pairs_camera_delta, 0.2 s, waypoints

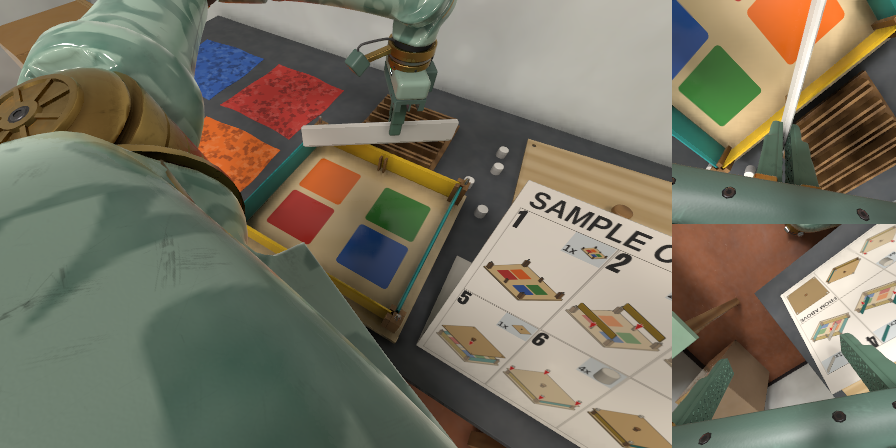R 498 199 76, 0 53 85, -57 -69 43, 110. L 110 -183 539, 0 52 85, -6 -85 52, 5. Base. Head 55 58. Camera 507, 0 -53 -85

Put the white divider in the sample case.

R: position x=+0 y=+0 z=+0 | L: position x=-12 y=+12 z=-8 rotation rx=-0.3 ry=-4.8 rz=-7.6 grip=-5
